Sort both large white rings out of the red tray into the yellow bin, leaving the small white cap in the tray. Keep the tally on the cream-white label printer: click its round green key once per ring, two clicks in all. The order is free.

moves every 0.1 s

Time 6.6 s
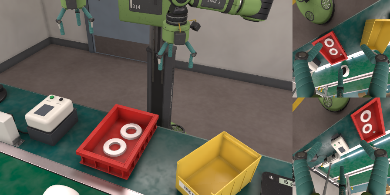C535 R435590484500600500592500461102e392551536 L520606448500600500592500461102e585563467

hold
R500502500 L500502500
R500508500e500508500 L500508500e500508500
R500516500e500517500 L500516500e500517500
R500526500e500525500 L500526500e500525500
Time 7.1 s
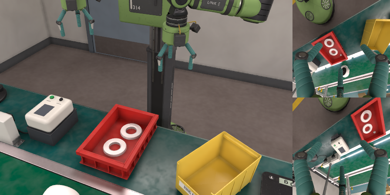C535 R435592484500600500592500461102e391553536 L520608448500600500592500461102e585565467

R500532499e499530500 L500532499e501529500
R500531499e499528500 L500531499e501528500
R500527500e499526500 L500527500e500525500
R500522500e500522500 L500522500e500523500
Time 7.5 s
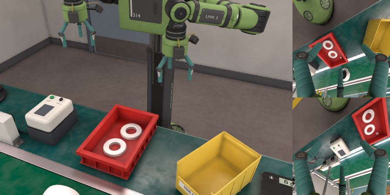C535 R435602483500600500592500461102e391562536 L520618448500600500592500461102e586575467

R500522501e500522500 L500522501e500522500
R500522500e500522500 L500522500e500522500
R500522500e500522500 L500522500e500522500
R500522500e500522500 L500522500e500522500
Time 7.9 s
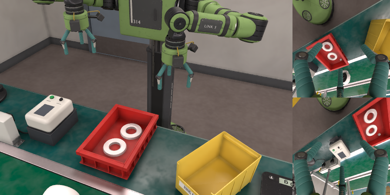C535 R435610484500600500592500461102e391570536 L520626448500600500592500461102e586582467

R500521500e500521500 L500521500e500522500
R500521500e500521500 L500521500e500521500
R500517500e501519500 L500517500e499519500
Re501514500 Le499514500
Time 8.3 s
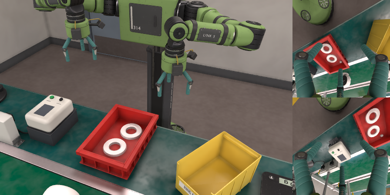C535 R435617484500600500592500461102e391577536 L520633448500600500592500461102e586589467

hold
hold
hold
hold
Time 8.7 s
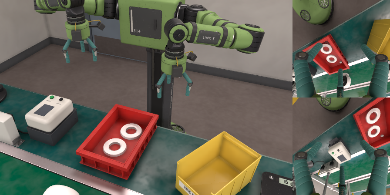C535 R435618484500600500592500461102e392578536 L520633448500600500592500461102e585591467

hold
L489506496
L478511492500501500500
L463518488
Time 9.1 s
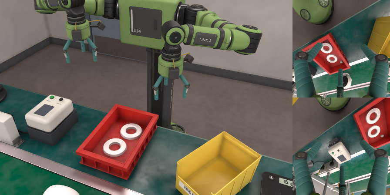C535 R435618484500600500592500461102e392579536 L516636447500600500592500460102e583592466

L453523484500502500500
L447526482500502500500
L445527481500502500500
L445527481499502500500
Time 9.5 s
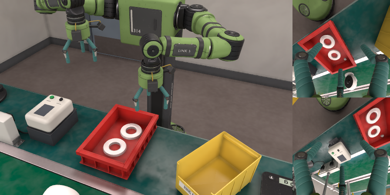C535 R435618484500600500592500461102e392579536 L498644441501600501591500458102e567595461

L445528482499502501500
L446530482499503501500
L447532482
L449535483499502500500
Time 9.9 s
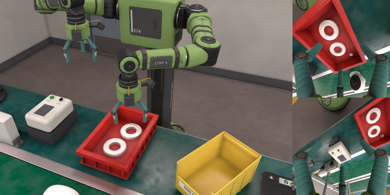C535 R435618484500600500592500461102e392579536 L480654435500600501590500456102e548599459

L453538484499502500500e443512507
L463539487e454513509
L474536491499501501500
L486525494
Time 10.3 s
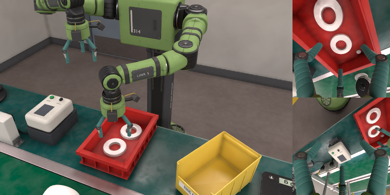C535 R435618484500600500592500461102e392579536 L468667432501600501589500454102e531604462

L494514497
hold
hold
hold
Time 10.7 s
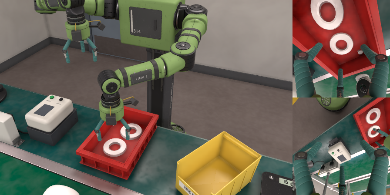C535 R435618484500600500592500461102e392579536 L467669431500600500589500454102e529606463

hold
hold
L499517499
L498534499
L498546499
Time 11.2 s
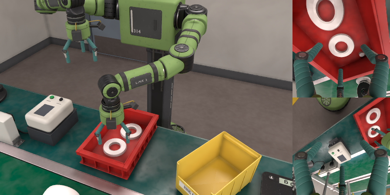C535 R435618484500600500592500461102e392579536 L466675431500600500589500454102e528608463

L498543499
L500530499
L500516500
hold
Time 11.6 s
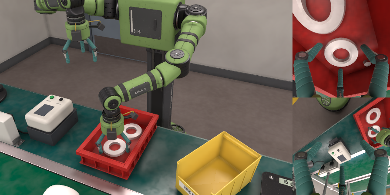C535 R435618484500600500592500461102e392579536 L466685431500600500589500454102e525614466

hold
L500501500
L500501500500500500468
hold
hold
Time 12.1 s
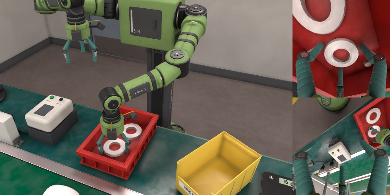C535 R435618484500600500592500461102e392579536 L466685431500600500589500454091e525614466

hold
hold
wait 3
L500487500
L501473499
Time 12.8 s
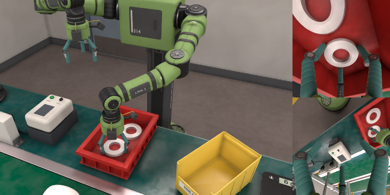C535 R435618484500600500592500461102e392579536 L466685431500600500589500454087e525614466

L505455497500501500500
L512446495500502500500e518471489
L521443492500503500500
L531446488500504500500
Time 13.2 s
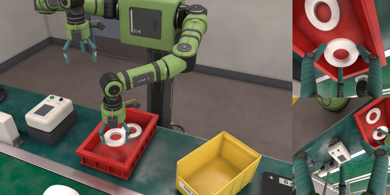C535 R435618484500600500592500461102e392579536 L469668429500600499588500453087e531606462

L541454484501506500500
L548461481501507500500
L554470479501508500500
L557478477500508500500
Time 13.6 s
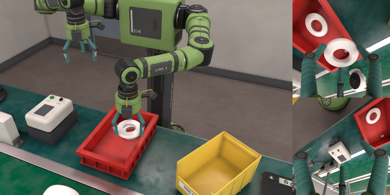C535 R435618484500600500592500461102e392579536 L484654423499600500584500446087e544599459

L559485477500509499500e540490499
L560490476500509499500e540491502
L561494476500509499500
L562498475500509500500
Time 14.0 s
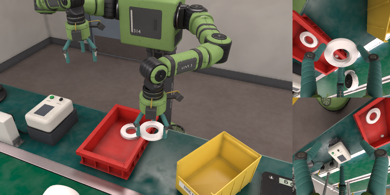C535 R435618484500600500592500461102e392579536 L504650415500600500578500438087e558596459

L562500475500509500500
R500500500 L562501475500509500500
L561501475500509499500
L561502476500509499500
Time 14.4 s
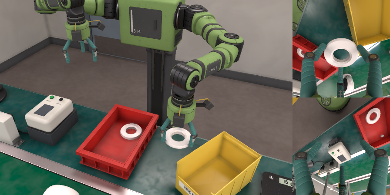C535 R435618484500600500592500461102e392579536 L525650406499600500571501430087e568597461

L561503476500509499500
L560505476500508500500
L553508479499507500500
L543510483499506500500
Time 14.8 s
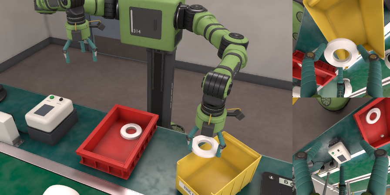C535 R435618484500600500592500461102e392579536 L545651398499600501564501423087e572597462

L527508489
L514504494
hold
hold
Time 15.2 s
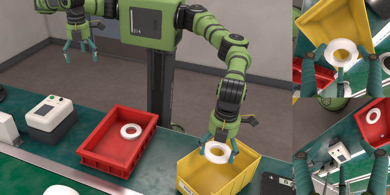C535 R435618484500600500592500461102e392579536 L552653395500600500561500421087e572598462

hold
hold
hold
L500516500500501500500e500503500
L501533500500502500500
